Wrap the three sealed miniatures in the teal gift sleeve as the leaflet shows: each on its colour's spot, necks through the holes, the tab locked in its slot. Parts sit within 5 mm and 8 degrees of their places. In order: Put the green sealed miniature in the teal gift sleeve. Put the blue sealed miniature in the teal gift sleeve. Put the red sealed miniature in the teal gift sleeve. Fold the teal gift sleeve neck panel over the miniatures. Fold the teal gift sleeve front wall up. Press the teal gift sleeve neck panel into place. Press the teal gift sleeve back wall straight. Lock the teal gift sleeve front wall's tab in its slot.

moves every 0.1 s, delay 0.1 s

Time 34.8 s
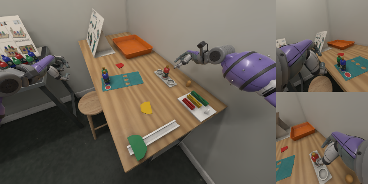C548 R558586382435573520529500596030t515516625i515578626m507544574r490541566e608556278 L423574348538580547522541412015t517474606i517432608m506456575r490459566e390568235 E489548

hold
hold
hold
R492506502t500504500i500497500
R485511504t500506500i500495500
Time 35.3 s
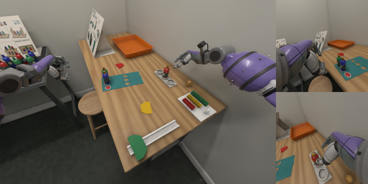C548 R557586383435573520529500596029t515516625i515577626m507544574r490541566e607557279 L423574348538580547522541412015t517474606i517432608m506456575r490459566e390568235 E489548

R482514506t500506500i500495500
R483512506t500505500i500494500
R487510504t500505500i500494500
R491507502t500505500i500494500
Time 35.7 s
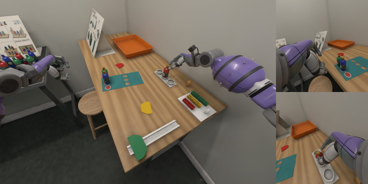C548 R550592385435573520529500596018t515523625i515570626m507544574r490541566e603560282 L423574348538580547522541412015t517474606i517432608m506456575r490459566e390568235 E489548

R495504501t500505500i500494500
Rt500505500i500494500
Rt500505500i500494500
Rt500505500i501494500
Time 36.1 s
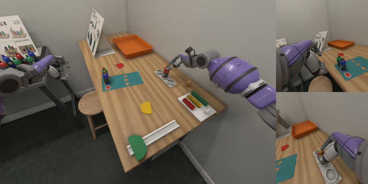C548 R549593385435573520529500596009t515530625i515562626m507544574r490541566e602561282 L423574348538580547522541412015t517474606i517432608m506456575r490459566e390568235 E489548

Rt500505500i501494500
Rt500505500i501493500
Rt500503499i500496499
Rt500509497i501490496m500500499r500500499
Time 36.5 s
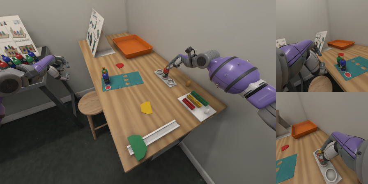C548 R549592385435573520529500596004t515532625i516558627m507544574r490541566e602561282 L423574348538580547522541412015t517474606i517432608m506456575r490459566e390568235 E489548

Rt501515495i502485494m500500497r500500497
Rt502517494i503484493
Rt502517494i503483493m500500497r500500497
Ri503483494m500500497r500500497
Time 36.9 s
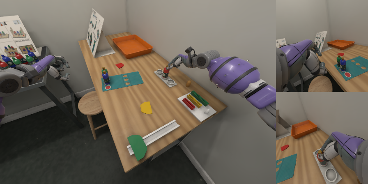C548 R549593385435573520529500596002t515534624i516558626m507544571r490541563e602561282 L423574348538580547522541412015t517474606i517432608m506456575r490459566e390568235 E489548

Rm500500497
Rm500500497r500500497
R500498500
R500490500m500500497r500501497
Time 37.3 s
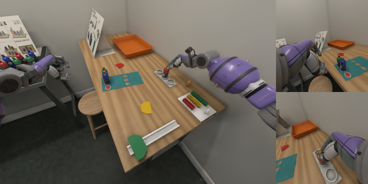C548 R549593385435573520529500596002t515534624i516558626m507544567r490541559e602561282 L423574348538580547522541412015t517474606i517432608m506456575r490459566e390568235 E489548

R498481499
R488475496i503483493m500500497r500501498
R475475492500501500500
R462481489500503500500
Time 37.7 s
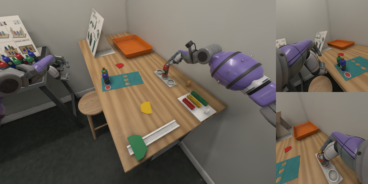C548 R544583383435573520530500595002t515534624i516557626m507544564r490542556e602559283 L423574348538580547522541412015t517474606i517432608m506456575r490459566e390568235 E489548

R454488486500503500500m500501499r500501499e487505509
R449492484500503500500e483508511
R449493484500503500500e478510513
R449496484500503500500e474512514
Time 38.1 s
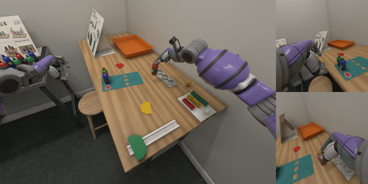C548 R523580377436573523535500594003t515534624i516557626m507545563r490543556e595563288 L423574348538580547522541412015t517474606i517432608m506456575r490459566e390568235 E489548

R448497485500503500500e470512514
R449500485500503500500e467513514
R450501485500503500500e465512512
R450504484500503500500e462512511
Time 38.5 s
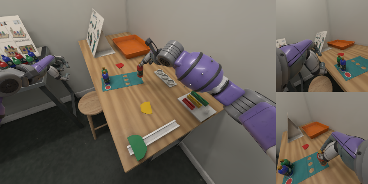C548 R502579371437573527539500592003t515534624i516557626m507545563r490543556e581568293 L423574348538580547522541412015t517474606i517432608m506456575r490459566e390568235 E489548

R449505484500503500500e460511509
R449508484500503500500e458511507
R451508485500503500500e457509505
R452510486500503500500e457508504
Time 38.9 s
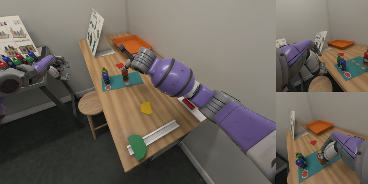C548 R480582365438573529543500590003t515534624i516557626m507545563r490543556e563573297 L423574348538580547522541412015t517474606i517432608m506456575r490459566e390568235 E489548

R453511488500503500500e457506502
R459513493500503500500t503516495e461504499
R465515498500503500500e466502498
R473515500
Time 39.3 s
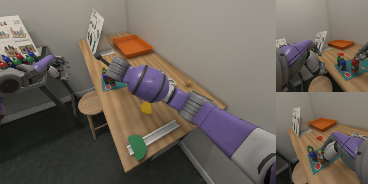C548 R462588362440573532547500588003t515533624i516557626m507545563r490543556e546574297 L423574348538580547522541412015t517474606i517432608m506456575r490459566e390568235 E489548

R481510500500501500500
R490505500
hold
hold
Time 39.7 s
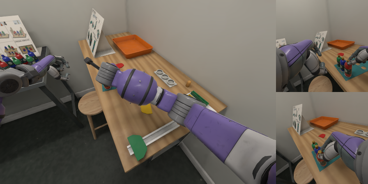C548 R457591362440573532548500588003t515533624i516557626m507545563r490543556e541575296 L423574348538580547522541412015t517474606i517432608m506456575r490459566e390568235 E489548

hold
hold
R500504502
R500507504501501500500
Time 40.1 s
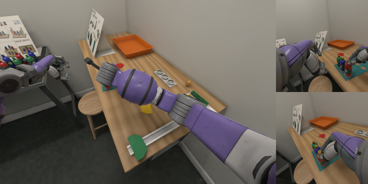C548 R457591362440573532548500588003t515533624i516557626m507545563r490543556e541575296 L423574348538580547522541412015t517474606i517432608m506456575r490459566e390568235 E489548

R500508504
R500506502
R500503500
hold
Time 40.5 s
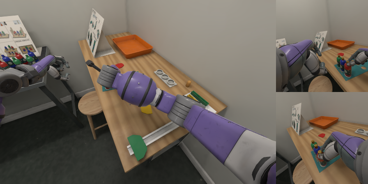C548 R457594363441573534549500587003t516533624i517557626m507545563r490543556e541576296 L423574348538580547522541412015t517474606i517432608m506456575r490459566e390568235 E489548

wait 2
Rt502509498i501492497
R501500499t499500500i500499500
R502500499t500499500i500501500
R503498498t500498500i500501500
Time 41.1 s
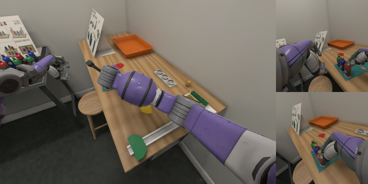C548 R457594363441573534549500587005t516532625i516559626m507545563r490543556e541576295 L423574348538580547522541412015t517474606i517432608m506456575r490459566e390568235 E489548

R505491497t500498500i500502500
R510483496t500498500i500502500
R522479497502499497500t500493500i499509500m500498503r500499504e520494506
R533480498505498494500t500492499i499511499m500498505r500499505e531493506 L502500501499500501500
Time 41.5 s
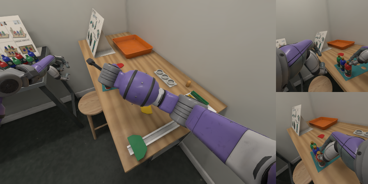C548 R461589362441573534549499587009t515530625i516561626m507545563r490543556e546575297 L423574348538580547522541412015t517474606i517432608m506456575r490459566e390568235 E489548

R543487500507497491500i499508499m499499507r500499506e540495503 L511500504498500502500
R549493502508496489500t500497500m499500506r500499505e545496499 L522500508496499503500
R551497504509496488500m500501506r500499505e547495496 L535500514493498505500
R551498506510496488500m500500502e547493494 L545499519491498506500
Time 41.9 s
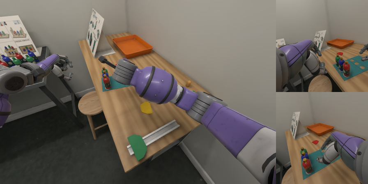C548 R480584362450577540543483588020t515522624i515571625m506543571r490541563e565573297 L430574350535583544522538410015t517474606i517432608m506456575r490459566e394570243 E489548

R550502507509496488500m500500502r500499502e546492491 L552500521490497507500
R551505508509496488500e545491487 L555500521489497508500
R549508510510496488500e542490485 L554501521489497508500
R549511512510496488500e539490483 L554504522489497508500
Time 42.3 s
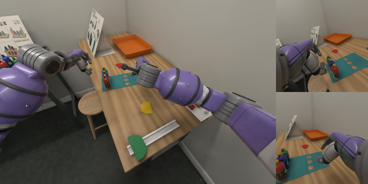C548 R502585365461579548533463587020t515522624i515571625m506543573r490540566e584569291 L451574358525592532522526406015t517474606i517432608m506456575r490459566e410569265 E489548

R547513512509497488500e535491483 L552513524489497508500
R541513511508497490500e528492484 L545523524488497508500
R531510509506497492500 L538535523488497508500
R521506506504498495500 L529541522489497508500
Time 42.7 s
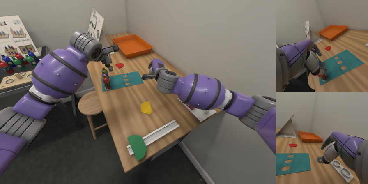C548 R521590370472577557522448582020t515522624i515571625m506543574r490540566e596565285 L472582368512598515524512404015t517474606i517432608m506456575r490459566e431564281 E489548

R511504503 L524548522490497508500
L519549520491498507500
L514546513494499504500e532491509
L509541507498499502500e518493505
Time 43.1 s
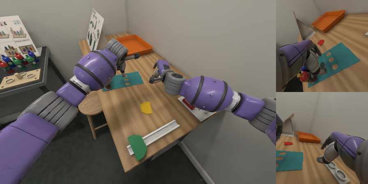C548 R525591372473577558519445581020t515522624i515571625m506543574r490540566e598565283 L481602375501600500526500404015t517474606i517432608m506456575r490459566e450559287 E489548

L504533504e511497502
L502525502e506499501
L501514500
L500505500
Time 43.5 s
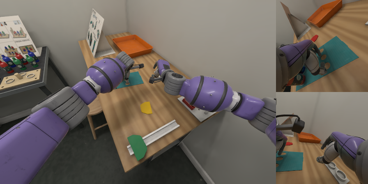C548 R525591372473577558519445581020t515522624i515571625m506543574r490540566e598565283 L483614377500600500527500404015t517474606i517432608m506456575r490459566e453558287 E489548

hold
hold
hold
L499501500499500500500
L499503500
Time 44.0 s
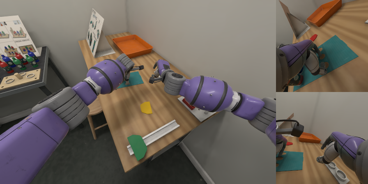C548 R525591372473577558519445581020t515522624i515571625m506543574r490540566e598565283 L483615377500600500527500404015t517474606i517432608m506456575r490459566e453558287 E489548

L500505500
L500506500e500498501
L500505500e499496501
L499504500e499497501
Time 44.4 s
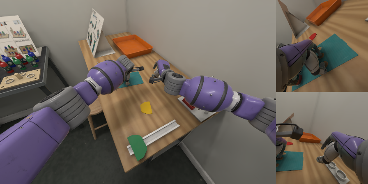C548 R525591372473577558519445581020t515522624i515571625m506543574r490540566e598565283 L483617377500600499527499404015t517474606i517432608m506456575r490459566e454558287 E489548

L500505500e501499500
L500505500e501499501
L500504500e501499500
L500500500e500501499
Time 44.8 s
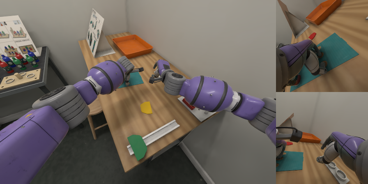C548 R525591372473577558519445581020t515522624i515571625m506543574r490540566e598565284 L483618377500600500527500404015t517474606i517433607m506456575r490459566e454557288 E489548

hold
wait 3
Li499499501
Lt501495500i500504501
hold
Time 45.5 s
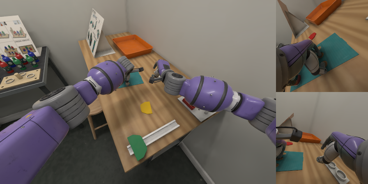C548 R525591372473577558519445581020t515522624i515571625m506543574r490540566e598565283 L483618377500600499527499404015t517474606i517432607m506456575r490459566e454557288 E489548

Li501505500
Lt500498500i501505500
Li501505500
Lt500498500i500505500
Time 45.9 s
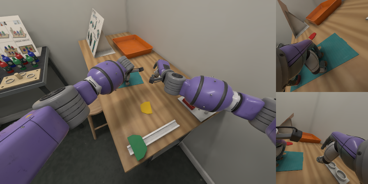C548 R525591372473577558519445581020t515522624i515571625m506543574r490540566e598565283 L483618377500600499527499404006t517469606i518438608m506456575r490459566e454557288 E489548

Lt500497500i499500500
Lt500500499i500501499
Lt501497498i501504498m500500498r500500499
Lt501495497i502508497m500500497r500500497
Lt500493497i501508497m500500497
Lt500492496i501509496m500500497r500500497
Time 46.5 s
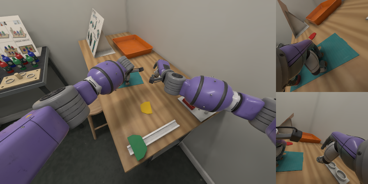C548 R525591372473577558519445581020t515522624i515571625m506543574r490540566e598565283 L483618377500600499527499404005t518468607i519440608m506456572r490459564e454557288 E489548

Lm500500497r500500497
Lm500500497
Lm500500497r500500497
Rt500505500i500496500 L499499500500500499500
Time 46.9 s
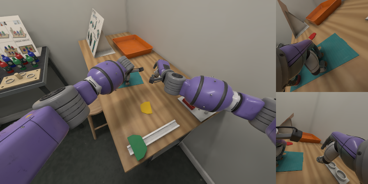C548 R525591372473577558519445581020t515522624i515571625m506543574r490540566e598565283 L483618377500600499527499404005t517468607i518440608m506456568r490459561e454557288 E489548

L499497499501500496500m500500497r500499497
R498501499500499500500t500505500i500496500 L498493499502499492500
R494501497500495500500t500505500i500496500 L498490499503499489500m500500497r500499498
R488502494500491500500t500504500i500496500 L497488500504500487500
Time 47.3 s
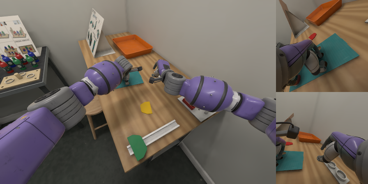C548 R524591371472577558518445582013t515527625i515567625m506543574r490540566e598565283 L483616377508600501528499404005t517468607i518440608m506456565r490458557e447559286 E489548

R482503492500487500500t500504500i500496500 L496486499505500485500
R478504491500484500500t500504500i500496500 L495485499505500483500m500499499r500499499
R476504490501482500500t499505500i500496500 L494486498505500483500
R475504490501482501500t499505500i500495500 L493485498505500483500
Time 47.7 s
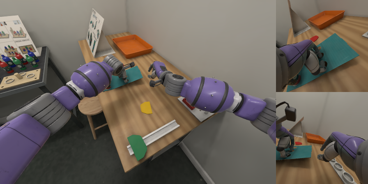C548 R516593368462577551501445583005t516533625i516562625m506543574r490540566e599564283 L482610377530595508527500404006t517468607i518440608m506456563r490457556e435563282 E489548

R475505491500481501500t499505500i500495500 L491484497505500483500
R476505494500481500500t500505500i500495500e497493508 L489484497504500484500
R477506498501482500500t500505500i500495500e493492511 L488484497504500485500e478503488
R476507503500481501500t501505500i501495500 L486484496503500488500
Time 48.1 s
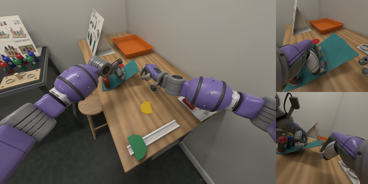C548 R505595364449576539478444580000t515539625i516556626m506543574r490540566e597562286 L479603376552584514527499404006t517468607i518440608m506455563r490457556e425566277 E489548

R477507509500481501500t500502500 L486486496502500493500
R478508513500482500500t501506498i501494498r500500499 L490490497501500496500
R480508515500484500500t501512496i502488496m500500497r500500497
R481506514500487501500t501513495i502488495
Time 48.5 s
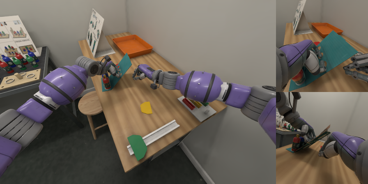C548 R494599368440576524458444571000t515542625i517553626m506543574r490540565e588557295 L475597374560578517527500404005t517468607i518439608m506455563r490457556e420566274 E489548

R481504508500492500500t500505499i500496499m500500497r500500497 L500500500
R484502503501496500500i500497499m500500497r500500497
Rm500500497
R499500500500500500500t501504498m500501498r500501498
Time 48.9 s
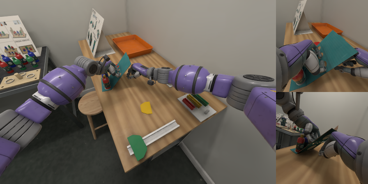C548 R487600371437575518451443566000t514542625i516553626m506543569r490540561e582557299 L475597374560578516527500404005t517468607i518439608m506455563r490457556e421566274 E489548

R500500500
Rr500501500
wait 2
Lt500496498i501505497
Lt500499500i500501500
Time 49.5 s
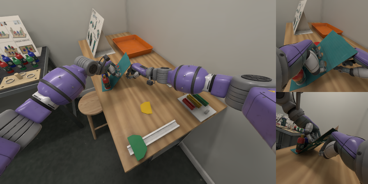C548 R487600371437575518451443566000t515542624i516553626m506544568r490541560e582557299 L474597374560578516527499404005t517468607i518439608m506455563r490457556e420566274 E489548

Lt500501500i500499500
Lt500502500i500498500
Lt500503500i499496500m500500501
Ri501497499 Lt500506501i499493500m500501505r500502505
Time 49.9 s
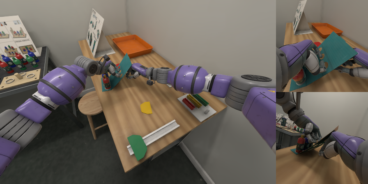C548 R487600371437575518451443566000t515542624i516553626m506544568r490541560e582557299 L474597374560578517527499404008t517469607i518438608m506455563r490457556e420566274 E489548

Lt500504500i499495499m500500506r500501505
Li500497499m500500506r500500506
Lm500500506r500501505
Rt500503499 Lm500501505r500501505
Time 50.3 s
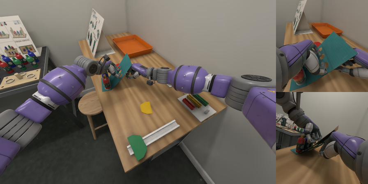C548 R487600371437575518451443566000t515542624i517553626m506544568r490541560e582557299 L474597374560578516527499404015t517474607i517432608m506456570r490458562e420566274 E489548

L497497499r500501503
L493492498
L487485495501501502500
L481479491503504505500
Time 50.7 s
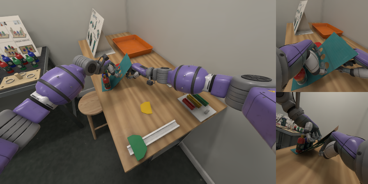C548 R487600371437575518451443566000t515542624i517553626m506544568r490541560e582557299 L472595374560578516527500404014t517474607i517432608m506457574r490460566e418565273 E489548

R497499499 L476476487505507508500
R490498497 L473474484507510510500
R484497494 L471474482507512512500
R481496493 L471474482507512512500
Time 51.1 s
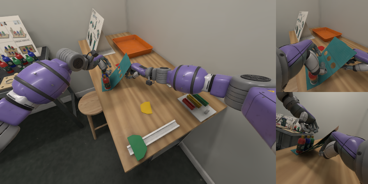C548 R484600370437575518451443566000t515542624i517553626m506544568r490541560e580557300 L461585368551584517515511402014t517474607i517432608m506457574r490460566e407560268 E489548

R480496493500501500500 L471474482508512512500
R479495493 L472475482508511512500e475482482
R481496493 L477479485506509510500
R481496494 L482483489504507507500
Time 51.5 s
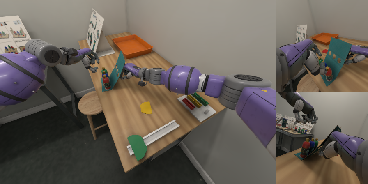C548 R476598367437575518451443566000t515542624i517553626m506544568r490541560e576558301 L449574361538590520496523403014t517474607i517432608m506457574r490460566e397553261 E489548

R482497494 L489491493502505504500
R486498495 L495496497
R490500496
R494501497 L500500500500500500500
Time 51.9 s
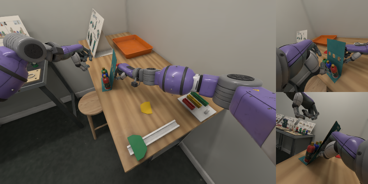C548 R469597365437575518451443566000t515542624i517553626m506544568r490541560e573559302 L445571358535591521489526404014t517474607i517432608m506457574r490460566e394552259 E489548

R495501498
R494500498
R494500497
R495501497
